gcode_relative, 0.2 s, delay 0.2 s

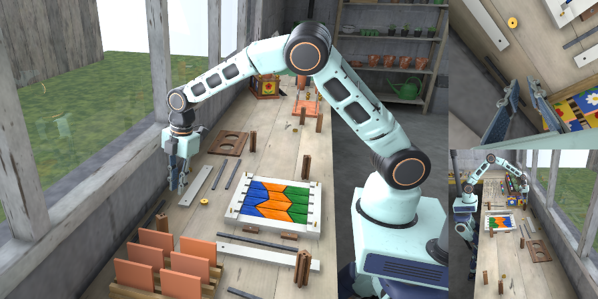R 615 -3 149, 11 0 -99, -94 33 -11, 21. Base. Camera 246 835 708, 23 -87 -43, -96 -26 1

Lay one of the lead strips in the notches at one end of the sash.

G91 G1 X18.3 Y10.3 Z-31.0 A-0.6 B-0.8 C4.3 S20.8
